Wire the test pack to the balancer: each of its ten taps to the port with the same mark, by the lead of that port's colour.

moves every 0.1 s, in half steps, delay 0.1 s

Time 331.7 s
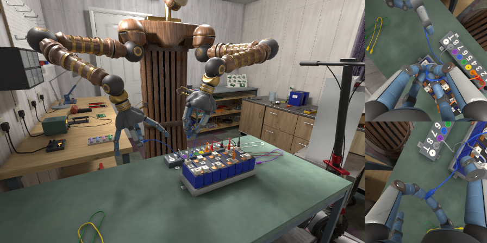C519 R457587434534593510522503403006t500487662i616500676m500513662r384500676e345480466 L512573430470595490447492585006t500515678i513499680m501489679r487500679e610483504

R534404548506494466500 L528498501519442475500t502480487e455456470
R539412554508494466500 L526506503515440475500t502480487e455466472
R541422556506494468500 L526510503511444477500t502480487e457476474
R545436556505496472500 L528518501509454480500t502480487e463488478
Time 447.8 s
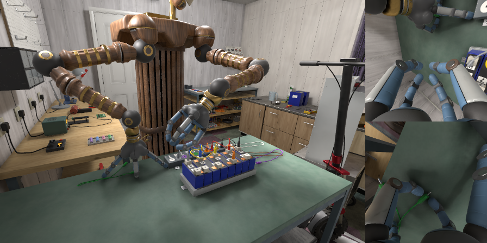C519 R446632435500600500529500404024t500478663i646500658m500521663r354500658e359504449 L494576410437571468512550586030t500525679i525500679m500476679r475500679e606509511

R502500504t500505500m500495500
hold
Rt500505500m500495500
Rt500505500m500495500
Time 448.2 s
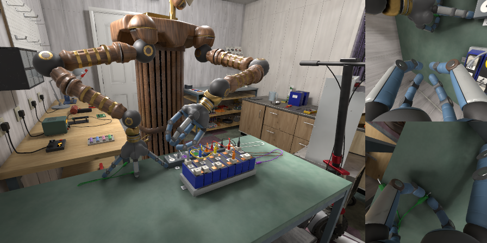C519 R446632436500600500529500404014t500483662i646500658m500517662r354500658e359504449 L494576410437570468513550586030t500525679i525500679m500476679r475500679e606509511

R500498504
Rt500499500m500500501
Rt500502497i498500501m500495496r501500501
Rt500506494i495500504m500489491r505500504
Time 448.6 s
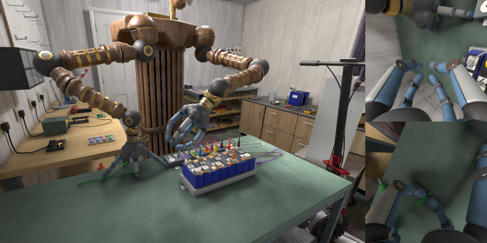C519 R446632436500600500529500404010t500485663i646500658m500515663r354500658e359504449 L494576410437570468513550586030t500525679i525500679m500476679r475500679e606509511

Rt500510492i493500506m500485488r508500507
Rt500509494i492500506m500487490r508500507
Ri492500506m500488491r508500506
R500494502i492500506r508500506
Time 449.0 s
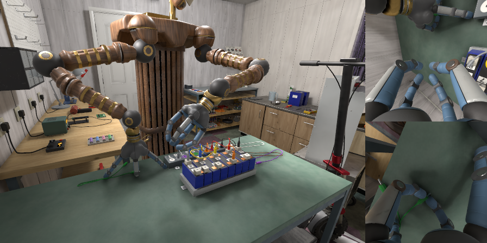C519 R446632436500600500529500404006t500487661i639500664m500513661r360500663e359504449 L494576410437570468513550586030t500525679i525500679m500476679r475500679e606509511

R500474502i492500506r508500506
R500450500500498498500i492500505r508500506
R498438492500486496500i492500505r507500505
R497438482502470494500i492500505r503500502
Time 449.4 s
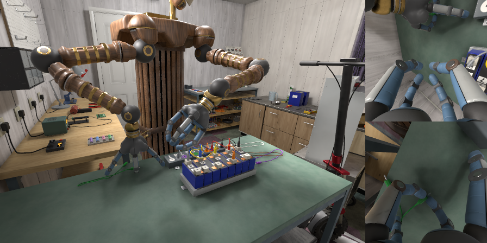C519 R446624435501600500531500405006t500487661i630500670m500513661r369500670e358500449 L494576410437570468513550586030t500525679i525500679m500476679r475500679e606509511

R497434472504454490500i492500505
R496428464503444486500i492500504e515384487
R496428462501442486500
R496432464501444486500e516404499
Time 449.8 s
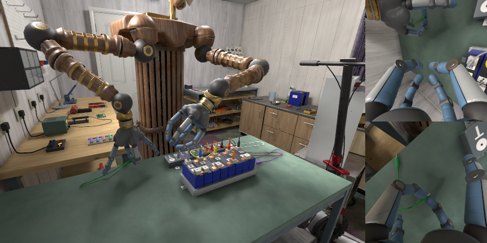C519 R445610428508600504563497423006t500487661i620500675m500513661r373500673e359478447 L494576410437570468513550586030t500525679i525500679m500476679r475500679e606509511

R494436466499446484500i496500501e516414505
R494438466497448484500e511436512
R497440468497450484500e503454516
R499440468495450484500e495474520
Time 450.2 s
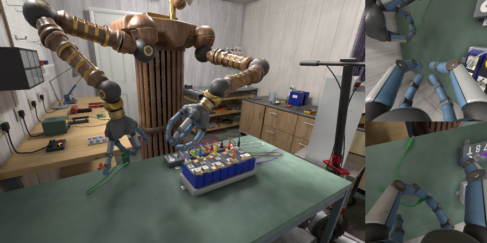C519 R445595420517598508588488454006t500487661i615500677m500513661r373500673e362459449 L494576410437570468513550586030t500525679i525500679m500476679r475500679e606509511

R502438464493448484500e483496525
R504434462493444482500e473518527
R508430460491440478500e473532523
R510428457489438476500e475542517
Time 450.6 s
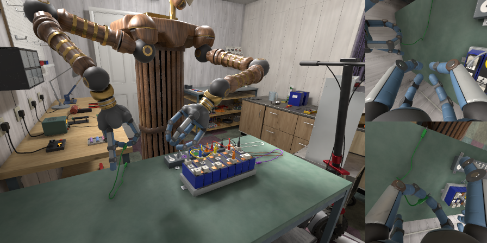C519 R446581412526596513597475494006t500487661i615500677m500513661r373500673e359455455 L494576410437570468513550586030t500525679i525500679m500476679r475500679e606509511

R514428457487438477500e480546509
R518428455485438477500e488546499
R520428455483440475500e494552490
R522430455481440473500e497554484
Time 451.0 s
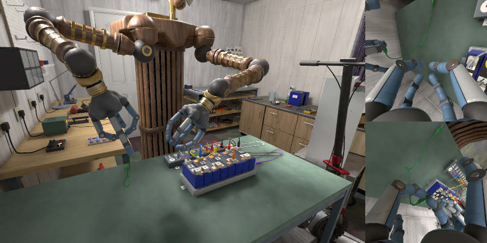C519 R450565401536592518582460541006t500487661i615500677m500513661r373500673e354463458 L494576410437571468513550586030t500525679i525500679m500476679r475500679e606509511

R522430457481440473500e503552478
R520430459479442473500e509554472
R520432461477444473500e509566472
R516436465477446473500
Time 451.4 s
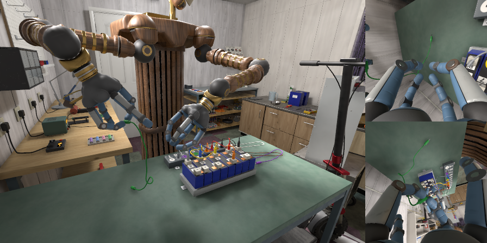C519 R455549391545586522545456577006t500487661i615500677m500513661r373500673e354473455 L494576410437570468513550586030t500525679i525500679m500476679r475500679e606509511

R513440473477450473500
R511444479479456475500e517538473
R509446486481464481500e515524477
R506448492483470483500e513518481
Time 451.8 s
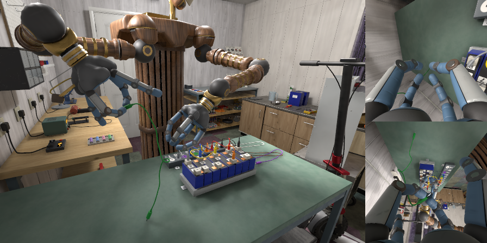C519 R458536385553580527506465594006t500487661i615500677m500513661r373500673e357483450 L494576410437571468513550586030t500525679i525500679m500476679r475500679e606509511

R504448496483472483500e511516485 Le494504494
R502448498483472481500e509518488
R502444500481470481500e509516486
R500446502481470481500e511528485
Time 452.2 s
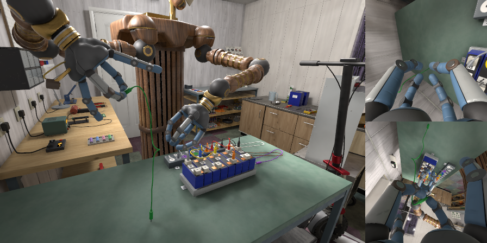C519 R459524383558576529480479596006t500487661i615500677m500513661r373500673e358486448 L494576410437570468513550586030t500525679i525500679m500476679r475500679e606509511

R500446504481470481500e515534481
R500450504483474481500e517534479
R500458504485478483500e519540479
R492472502489486488500t500509494m501488492e515540485
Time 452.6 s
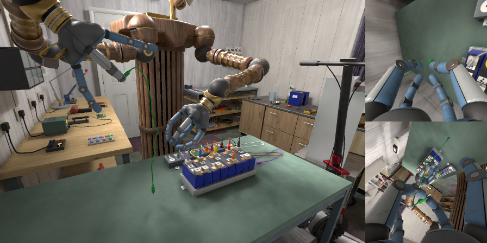C519 R459512383562572531458497591006t500487661i615500677m500513661r373500673e360492446 L494576410437571468513550586030t500525679i525500679m500476679r475500679e606509511

R478486501496494496500
R468496499
R464498498
R464500500
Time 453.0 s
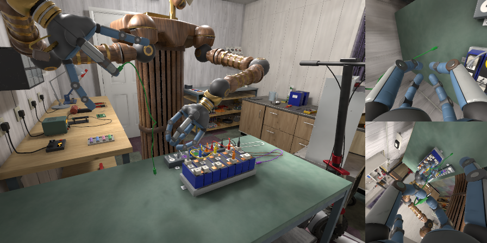C519 R454510382563571532454501589006t500487661i615500677m500513662r373500673e361497445 L494576410437570468513550586030t500525679i525500679m500476679r475500679e606509511

R466498500e496496504
R466498498e496494504
R466498498e498496502
R466498500e498498502
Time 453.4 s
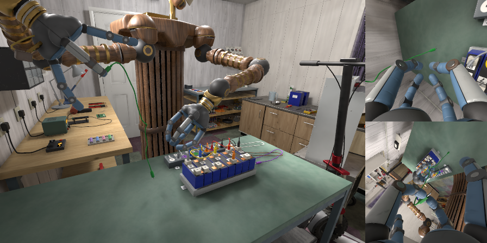C519 R446510381563570532454501589006t500487661i615500677m500513662r373500673e359497447 L494576410437570468513550586030t500525679i525500679m500476679r475500679e606509511

R466496500e498496502
R466498500
R466498498
R466498500
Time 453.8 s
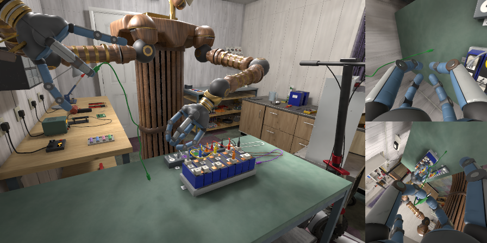C519 R438510380564570532454501589006t500487661i615500677m500513662r373500673e358496449 L494576410437570468513550586030t500525679i525500679m500476679r475500679e606509511

R466496500
R474498501e502494496
Re502496498
hold
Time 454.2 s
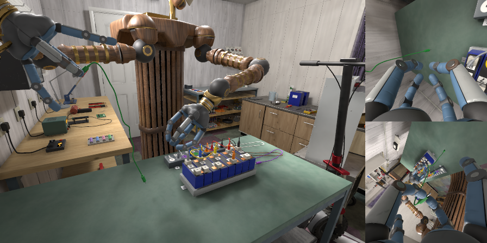C519 R432510379563570532454501589006t500487661i615500677m500513662r373500673e357496450 L494576410437570468513550586030t500525679i525500679m500476679r475500679e606509511

hold
R500496502
hold
hold
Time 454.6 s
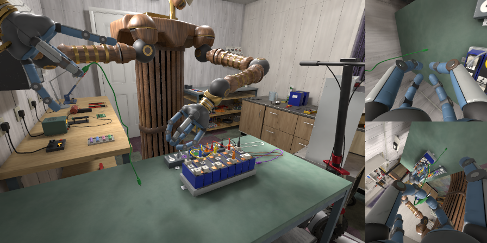C519 R432510379563571532454501589006t500487661i615500677m500513662r373500673e357496450 L494576410437570468513550586030t500525679i525500679m500476679r475500679e606509511

hold
hold
hold
hold
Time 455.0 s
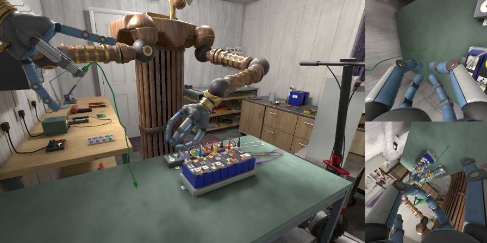C519 R432510379563571532454501589006t500487661i615500677m500513662r373500673e357496450 L494576410437570468513550586030t500525679i525500679m500476679r475500679e606509511

Rm499487491
hold
hold
hold
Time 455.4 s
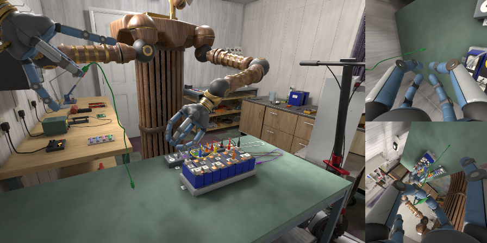C519 R432510379563571532454501589006t500487662i615500677m500513662r373500673e357496450 L494576410437570468513550586030t500525679i525500679m500476679r475500679e606509511

hold
hold
hold
hold
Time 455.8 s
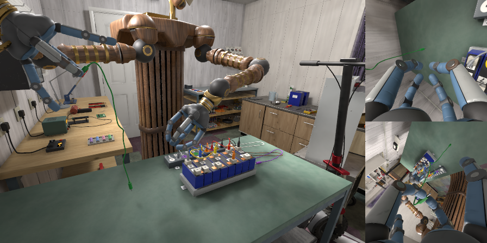C519 R432510379563571532454501589006t500487662i615500677m500513662r373500673e357496450 L494576410437570468513550586030t500525679i525500679m500476679r475500679e606509511

hold
hold
hold
hold
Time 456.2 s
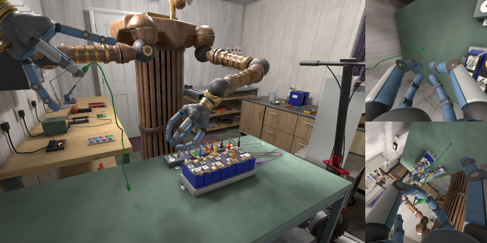C519 R432510379563571532454501589006t500487662i615500677m500513662r373500673e357496450 L494576410437570468513550586030t500525679i525500679m500476679r475500679e606509511

hold
hold
hold
hold
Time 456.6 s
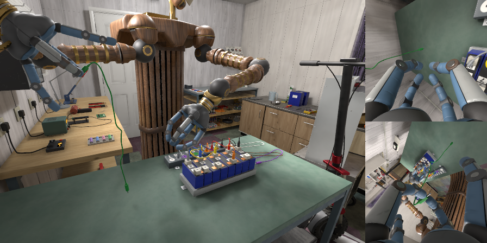C519 R432510379563571532454501589006t500487662i615500677m500513662r373500673e357496450 L494576410437570468513550586030t500525679i525500679m500476679r475500679e606509511

hold
hold
hold
hold
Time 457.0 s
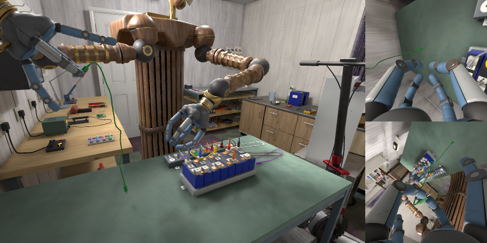C519 R432510379563571532454501589006t500487662i615500677m500513662r373500673e357496450 L494576410437570468513550586030t500525679i525500679m500476679r475500679e606509511

hold
hold
hold
hold
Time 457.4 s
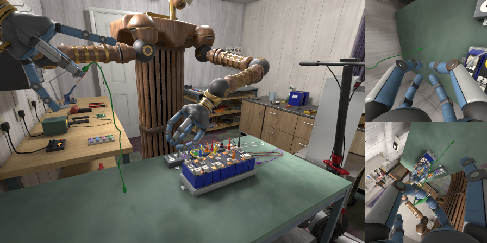C519 R432510379563571532454501589006t500487662i615500677m500513662r373500673e357496450 L494576410437570468513550586030t500525679i525500679m500476679r475500679e606509511

hold
hold
hold
hold
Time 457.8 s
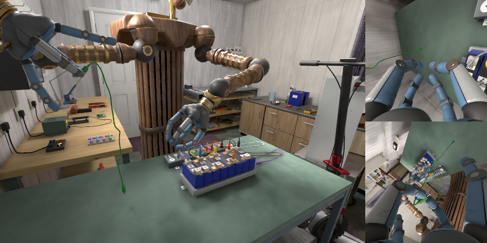C519 R432510379563571532454501589006t500487662i615500677m500513662r373500673e357496450 L494576410437570468513550586030t500525679i525500679m500476679r475500679e606509511

hold
hold
R510518510
R521538513e502528502
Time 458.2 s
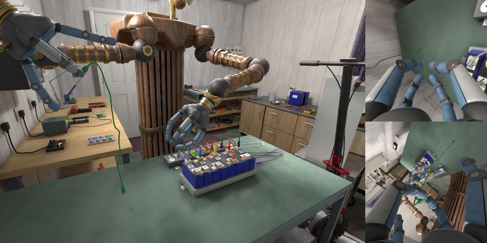C519 R432511379563571532454501589006t500487662i615500677m500513662r373500673e357496450 L494576410437570468513550586030t500525679i525500679m500476679r475500679e606509511

R523546515e502530502
R523546515e502532504
R523548515e504534502
R527552517t500508494m501487490e504536504
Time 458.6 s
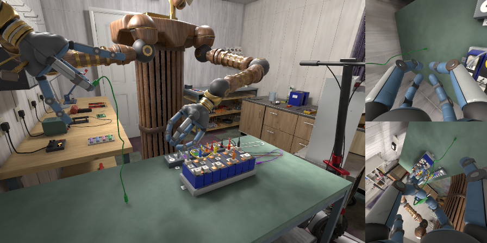C519 R437521381563571532454501589006t500487662i615500677m500513662r373500673e356502452 L494576410437571468513550586030t500525679i525500679m500476679r475500679e606509511

R537568520e506548506
R547584526e508558508
R555594527e512564507
R559598529e514564509
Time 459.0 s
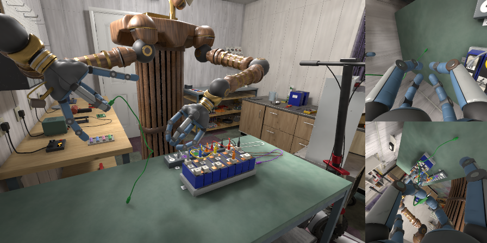C519 R446538386563571532454501589006t500487662i615500677m500513662r373500673e357513454 L494576410437571468513550586030t500525679i525500679m500476679r475500679e606509511

R562600531e518566509
R560600531e520564509
R559600529e522562509
R559598529e524560509
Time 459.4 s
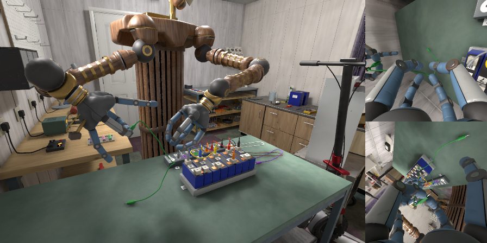C519 R460561392563570532454501589006t500487662i615500677m500513662r373500673e360527457 L494576410437571468513550586030t500525679i525500679m500476679r475500679e606509511

R557588529e524556507
R555576529e524548505
R555568529e524542503
R555558529e524538501
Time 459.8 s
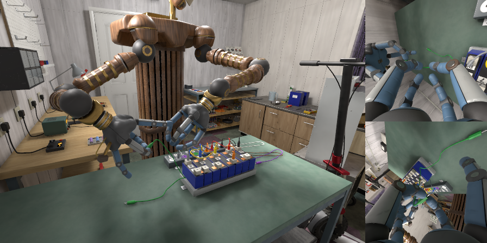C519 R472581398563570532454501589006t500487662i615500677m500513662r373500673e365539460 L494576410437571468513550586030t500525679i525500679m500476679r475500679e606509511

R555540529e524530497
R555520529e520520493
R549496528e516510489
R541474524e509500486
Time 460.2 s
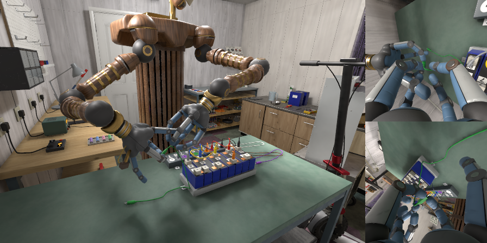C519 R485589404563571532454501589006t500487662i615500677m500513662r373500673e370546460 L494576410437571468513550586030t500525679i525500679m500476679r475500679e606509511

R533462520e507492484
R529464519e507492484
R519478513e505496488
hold
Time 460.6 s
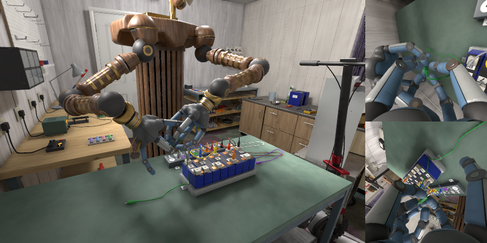C519 R491582408563571532454501589006t500487662i615500677m500513662r374500673e371545457 L494576410437570468513550586030t500525679i525500679m500476679r475500679e606509511

hold
R500496502
hold
Lt500497500i497500500m500502500r502500500
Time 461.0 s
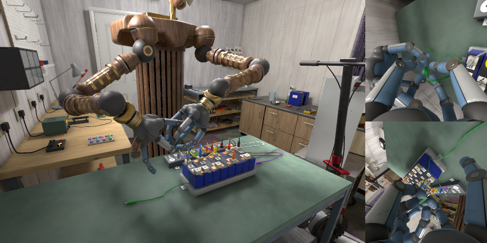C519 R492582408563571532454501589006t500487662i615500677m500513662r376500674e371545457 L494576410437570468513550586030t500525679i525500679m500476679r475500679e606509511

Lt500495500i495500500m500504500r504500500
Lt500495500i495500500m500505500r505500500
Lt500495500i494500500m500505500r505500500
Lt500495500i494500500m500505500r505500500
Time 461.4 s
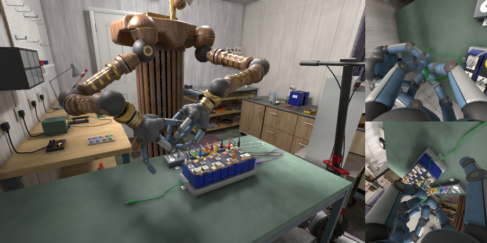C519 R492582408563571532454501589006t500487662i615500677m500513662r376500674e371545457 L494576410437570468513550586022t500520679i521500679m500479679r479500679e606509511

Lt500495500i494500499m500506500r505500500
Lt500495500i493500499m500506500r505500500
Lt500495500i493500499m500507499r505500500
Lt500500499i494500500m500508499r506500500
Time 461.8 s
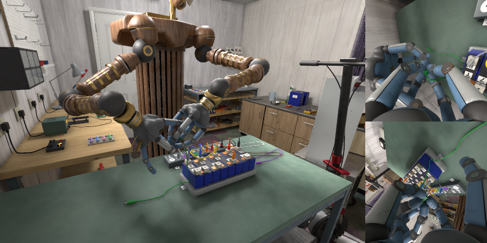C519 R492582408563571532454501589006t500487662i615500677m500513662r375500674e371545457 L494576410437570468512550586013t500515679i515500679m500482680r484500679e606509511

Lt500501499i499500499m500508498r501500499
Lm500506499
Lt500490496i487500493m499512493r512500493
Lt500483492i477500487m499521486r523500487
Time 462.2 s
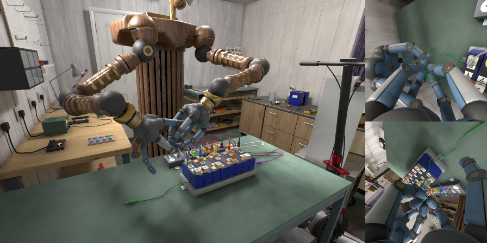C519 R492582408563571532454501589006t500487662i615500677m500513662r375500674e371545457 L495576410437570468512550586010t500516679i514500679m501486681r484500679e606509511

Lt500478488i470500481m499528480r530500481
Lm499528480
Li471502481
Lt500481488
Rm499487490 Lm499528480r529502481
hold
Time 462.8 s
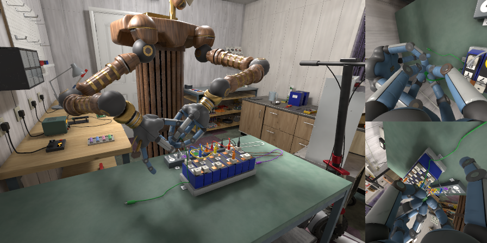C519 R492582408563571532454501589006t500487662i615500677m500513662r375500674e371545457 L494576410437570468513550586006t500513679i512499679m500487679r486499679e606509511

Rt500506495m499490493r498500499
Rt500502499m500496498r499500499
Rt500499500m500501500r499500500
Rt500499500r501500501
Rt500498499m500502499r502500501
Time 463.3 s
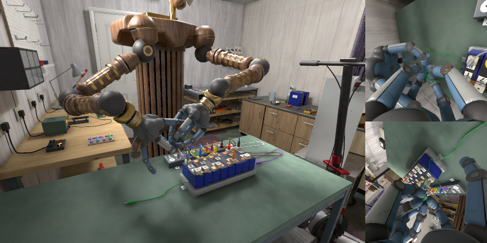C519 R492582408563570532454501589009t500486663i615500677m500514662r375500674e371545457 L495576410437570468512550586006t500513679i512499679m500487679r486499679e606509511

Rt500498499m500502499r500500501
Rt500494500i507500497m499506500r493500496
Rt500493500i516500492m499507500r489500493
Rt500493501i522500488m499508501r481500487
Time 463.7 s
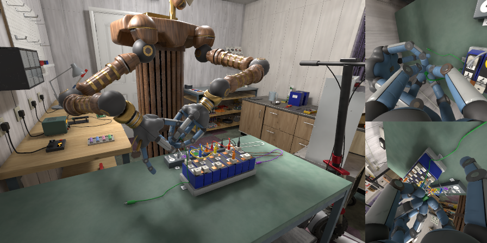C519 R492582408563571532454501589017t500482662i618500675m501518662r377500675e371545457 L494576410437570468513550586006t500513679i512499679m500487679r486499679e606509511

Rt500498501i520500488m499504501r482500487
R500498504i515500489m500501501r481500486
R496502502i509500492r481500485
R492506498i506500495m500498500r481501485
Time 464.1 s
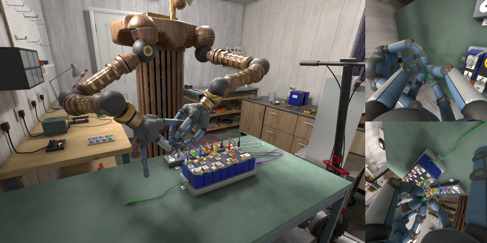C519 R491582408563571531454501589026t500478663i641500662m500523663r370500671e371545457 L495576410437571468513550586006t500513679i512499679m500487679r486499679e606508511

R488510497r476501479
R484514495m500499500r478501479
R471524489r481500481
R457528482r486500485 Li472503480r528503481
